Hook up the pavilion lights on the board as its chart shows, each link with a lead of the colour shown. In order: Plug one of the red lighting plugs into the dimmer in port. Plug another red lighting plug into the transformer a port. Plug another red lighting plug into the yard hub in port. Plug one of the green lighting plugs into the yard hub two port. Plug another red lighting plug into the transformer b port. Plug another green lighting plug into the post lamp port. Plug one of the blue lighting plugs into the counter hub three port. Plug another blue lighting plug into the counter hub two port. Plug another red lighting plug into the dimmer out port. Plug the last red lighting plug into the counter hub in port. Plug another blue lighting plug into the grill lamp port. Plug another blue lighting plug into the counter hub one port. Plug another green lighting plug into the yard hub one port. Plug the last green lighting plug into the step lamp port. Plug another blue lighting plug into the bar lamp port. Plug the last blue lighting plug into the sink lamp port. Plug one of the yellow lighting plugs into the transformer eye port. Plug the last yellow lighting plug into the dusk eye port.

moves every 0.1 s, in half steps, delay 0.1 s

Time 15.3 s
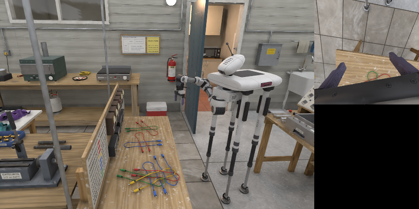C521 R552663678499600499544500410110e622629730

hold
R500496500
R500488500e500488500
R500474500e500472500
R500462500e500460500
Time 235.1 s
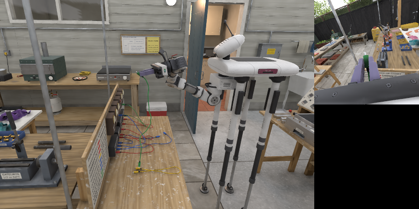C521 R476553495408517466465500594013e529586593

hold
hold
hold
hold
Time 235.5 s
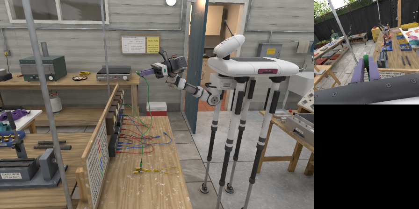C521 R476553495408517466465500594013e529586593

hold
hold
hold
hold
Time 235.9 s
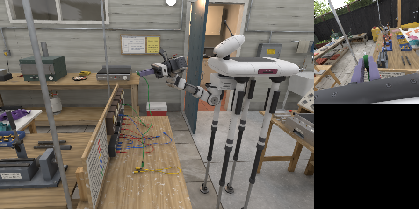C521 R476553495408517466465500594013e529586593

hold
hold
hold
hold
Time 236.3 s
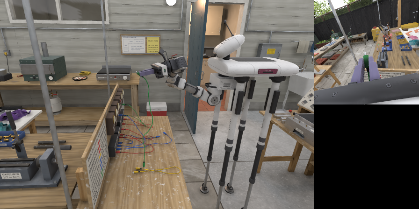C521 R476553495408517466465500594013e529586593

hold
hold
hold
hold
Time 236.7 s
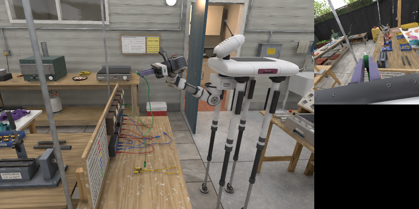C521 R476553495408517466465500594013e529586593

hold
hold
hold
hold
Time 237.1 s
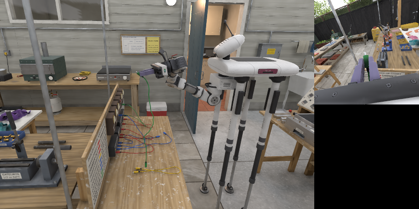C521 R476553495408517466465500594013e529586593

hold
hold
hold
hold
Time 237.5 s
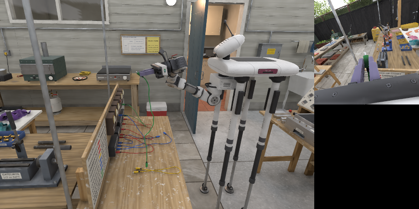C521 R476553495408517466465500594013e529586593

hold
hold
hold
hold
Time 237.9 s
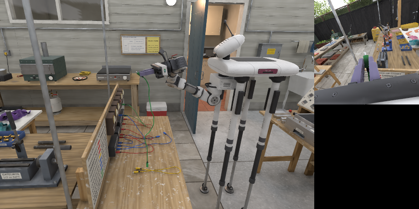C521 R476553495408517466465500594013e529586593

hold
hold
hold
hold
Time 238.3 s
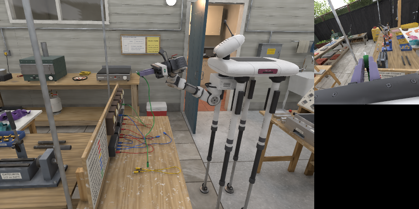C521 R476553495408517466465500594013e529586593

hold
hold
hold
hold
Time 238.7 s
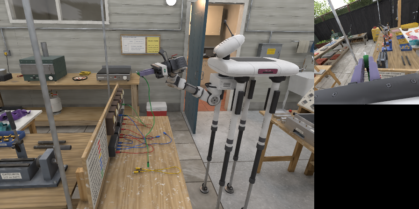C521 R476553495408517466465500594013e529586593

hold
hold
hold
hold
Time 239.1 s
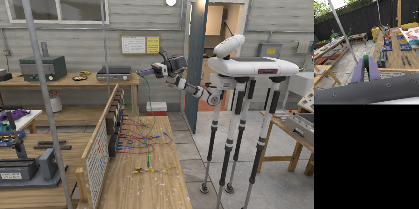C521 R476553495408517466465500594013e529586593

R516496524501500499500
R531490551501502496500
R547484578501502496500
R555484592503504494500
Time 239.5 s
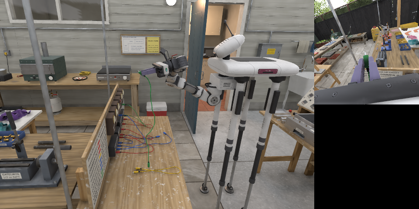C521 R480551501408519467466500594013e528585601

R557484602503504492500
R555486603503504492500
R551488607503504492500
R548490607503504492500
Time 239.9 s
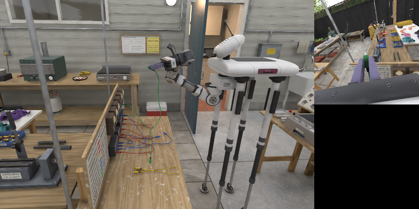C521 R492548522408523469468500595013e529583616

R543492610503504492500
R537494613503504492500e507512569
R527498617503504492500e507520569
R520504619503504492500e520512585
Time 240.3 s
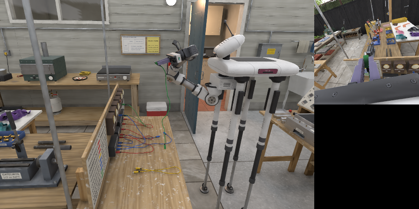C521 R500547545409529471470501595013e530585631

R514506619504504493500e536504600
R514506619503504492500e550500612
R512508619503504492500e561502612
R509510619503504492500e565510607
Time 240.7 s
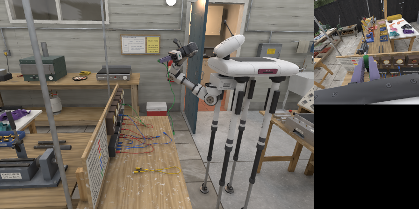C521 R503548569410534474473501596013e539586653

R507510617503504492500e572514603
R507512617503504492500e569524592
R509514616503504492500e575526586
R509520616503504492500e584530583
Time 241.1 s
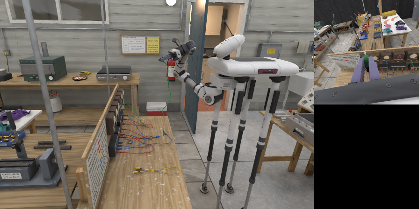C521 R505550594411540477475500597013e554591673

R509522616501504493500e586534578
R509528616501504493500
R506538613503504492500
R503548607503504492500e568558551
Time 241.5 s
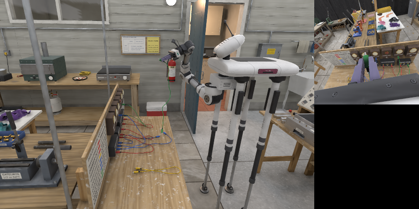C521 R507555618413545480477500597013e568601687

R503554605501504493500e572560547
R507558603501504493500
R503566599503504492500
R500572596503504492500
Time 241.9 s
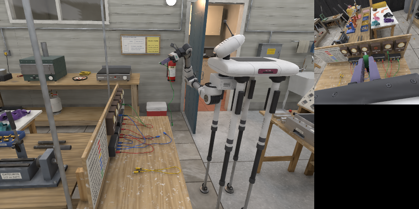C521 R508567639415549482480500598013e581615695

R499576592501504490500
R500572585501504493500
R500548554501502496500
hold
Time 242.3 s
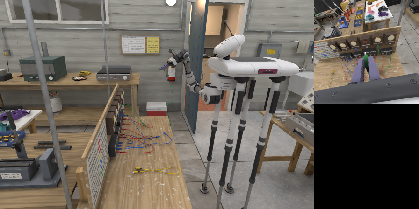C521 R508582657417554485482500598013e588630698

hold
hold
R500500500
hold
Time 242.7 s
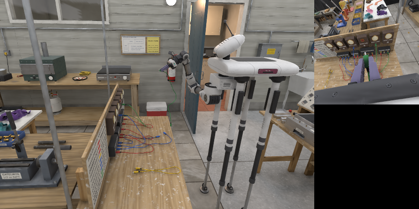C521 R508583658417554485482500598013e588629698

R499500501
R497524523500502497500
R496560555500504494500
R493586575501504493500
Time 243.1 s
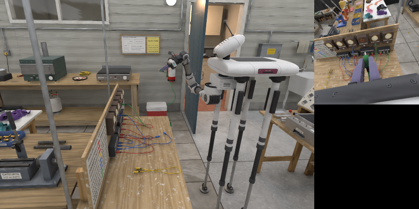C521 R508586661418555486483500598013e590634698

R492594576501504493500e524580490
R487596569503504492500
R483600562501504490500
R479602555501504490500
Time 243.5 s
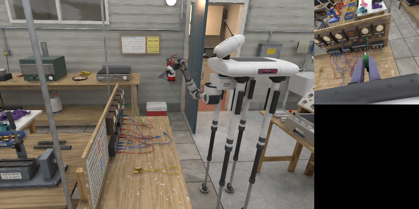C521 R506606676421560488485500599013e595650696

R475604551501504493500
R470606541501504493500
R466608534501504493500
R462608527503504492500
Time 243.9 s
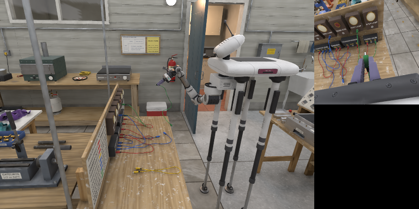C521 R500628685424564490487500599013e598664691

R459608521501504490500
R453608513500504492500
R446604506501504493500
R439600499501504493500
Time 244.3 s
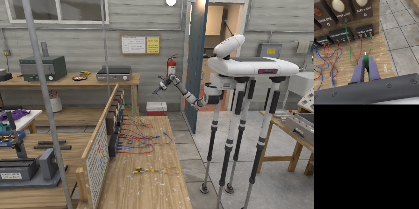C521 R491650689428569492489501599013e597673685

R435596494501504493500
R429592489501504493500
R424586486501504493500
R417578485500504494500
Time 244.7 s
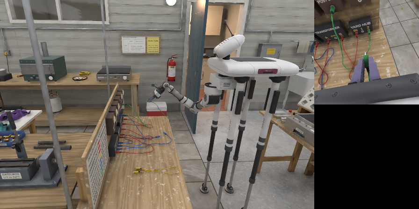C521 R477670687432573494492500600013e590678681

R409574483500504494500
R407568483
R405564482501502496500
R401554483500502497500
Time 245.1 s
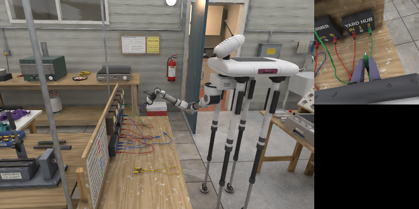C521 R459686684435576495493500600013e577676677

R394544485500504497500
R394538490
R401536495
R426540497
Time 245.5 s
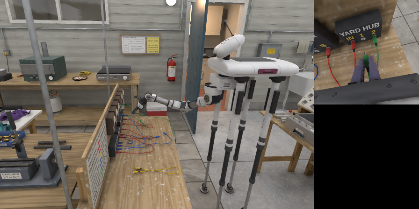C521 R438696681437578496495500600013e560669672

R459546499
R484536501
hold
R500500500
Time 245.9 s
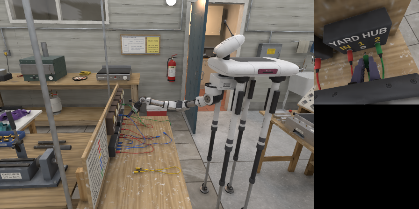C521 R431704681436577497495500600013e556668669

hold
hold
hold
hold
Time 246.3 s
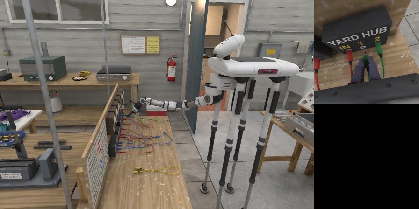C521 R431704681436577497495500600013e556668669

hold
hold
hold
hold
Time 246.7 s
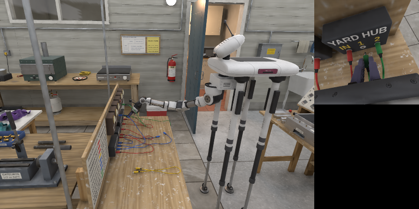C521 R431704681436577497495500600013e556668669

hold
hold
hold
hold
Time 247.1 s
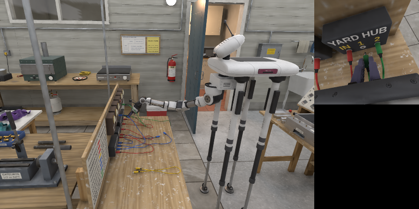C521 R431704681436577497495500600013e556668669

hold
R497500500
R490502496
R482502493
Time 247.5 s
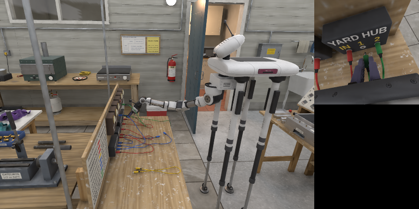C521 R430704681436577497495500600013e556668669

R479500493
R479500496
R482500499
R480502497
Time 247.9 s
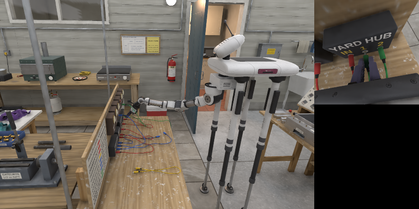C521 R426704680436577497495500600013e552665667

R476502499
R473504499
R476504499
hold
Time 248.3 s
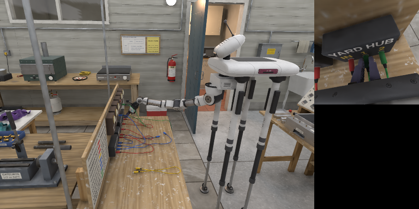C521 R424705680438578496494500600013e548663665

R484502499
hold
R493500499
R501498499
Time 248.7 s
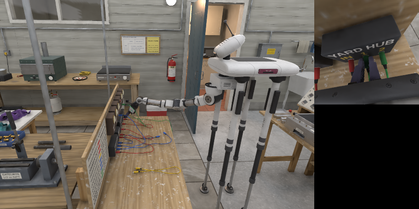C521 R424705680438578496494500600013e549663665

R504498499
R504498499500500503500
hold
hold
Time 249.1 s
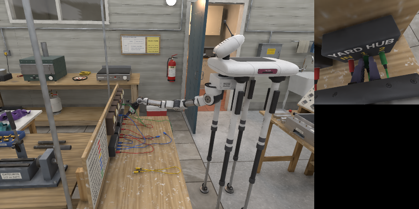C521 R424705680436577497495500600013e550664666

hold
hold
hold
R501498499e501490510
Re504474521
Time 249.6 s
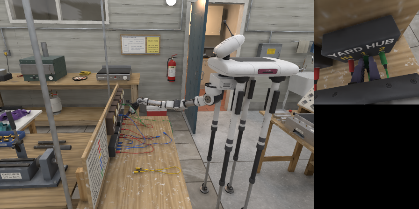C521 R424705680436577497495500600013e550664666

Re506464528
Re506460528
R503498497e504460527
Re501458524
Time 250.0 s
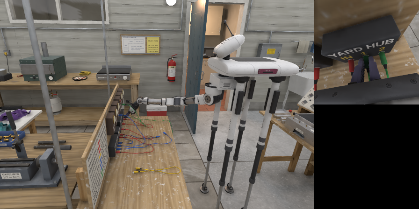C521 R424705680436577497495500600013e551656672

Re501456521
Re499454518
R501498496e496452516
Re496450513
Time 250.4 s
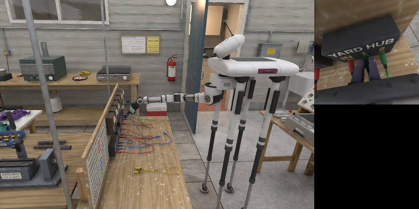C521 R424705680436577497495499600013e550647675

R501498496499498499520e493458507
R499500496e494474500
R496500496
hold
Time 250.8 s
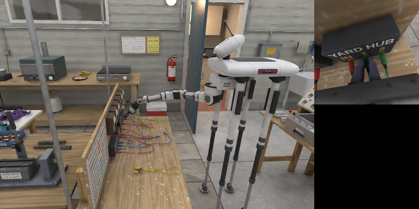C521 R424705680436577497495500600015e549641676

R503494497
R524476501
R550460504
R582468508
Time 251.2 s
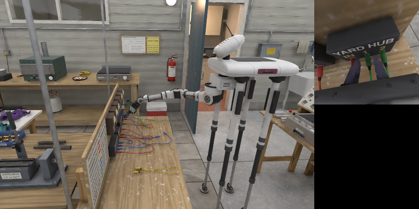C521 R428700680436577497495500600033e554638680

R606484510
R616490511
R617486510499500496500
R615478510500504492500
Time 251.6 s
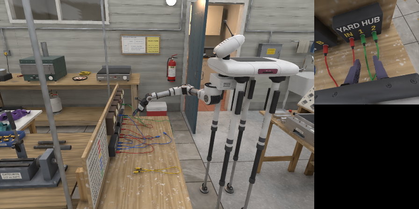C521 R451697682436577497495500600033e575632694

R613480511500506486500
R616494511500508483500
R619512514499508482500
R619520514499508482500
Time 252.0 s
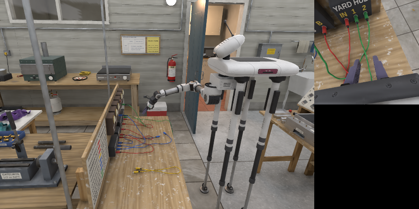C521 R474695685444583501501500600033e593625699

R620522512499508482500
R620522512500508480500
R620524512499508479500
R619524514497508480500
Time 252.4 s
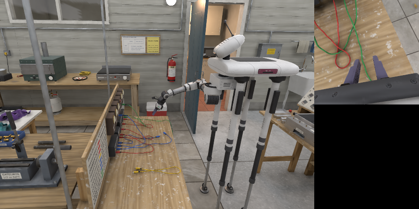C521 R499699688455589504507499600033e610621700

R619522514499508482500
R619520514499508482500
R612520512497508483500
R589518510497506486500
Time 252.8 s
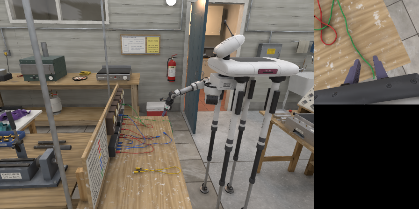C521 R523703690466594505513500599033e626617699

R564514507499504490500
R534506503
hold
hold
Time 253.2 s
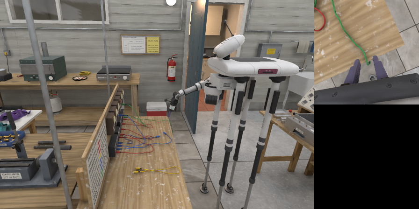C521 R532705691470595504514500599033e632615697

hold
R487516499499486499485
R476534496500470500500
R467550493500460500500
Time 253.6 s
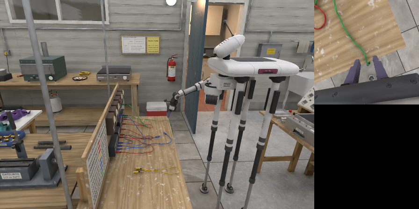C521 R529708691471596501504500600033e629617698

R467552493500460500500
R480548494501474499500
R492538497501490501500
R499522499501498501500
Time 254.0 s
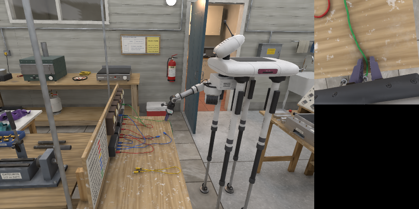C521 R525718689471596495485500599018e623624699

R500508500500500500483
hold
R500502497
hold
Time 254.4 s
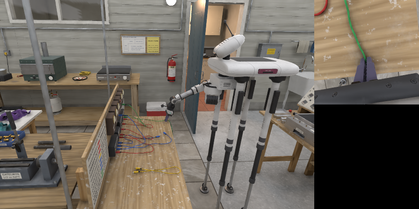C521 R525718690471596496485500599004e623624699

hold
hold
R497476497
R492448494500498500500
R473428487500494500500
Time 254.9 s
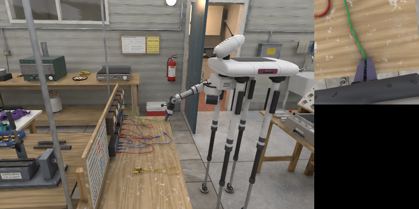C521 R524713689471596496484500599004e623621699

R455426475500490500500
R442432465500486500500
R439442456500482500500
R438462444499478501500
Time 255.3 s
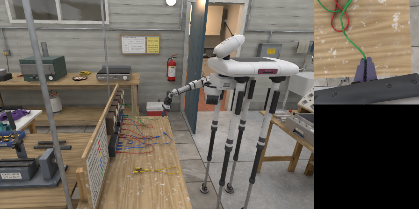C521 R513700683472596493475500597004e614615700

R438484432500476500500
R438502427500476500500
R443512424500476500500
R452522421499478501500
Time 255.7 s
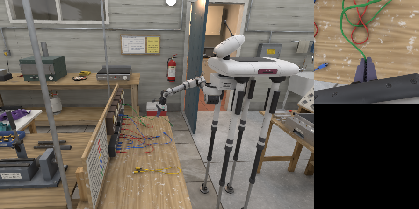C521 R501699668474596488459500591004e598616699

R459532419499478501500
R466542421500482500500
R474548424500484500500
R481544434500488500500
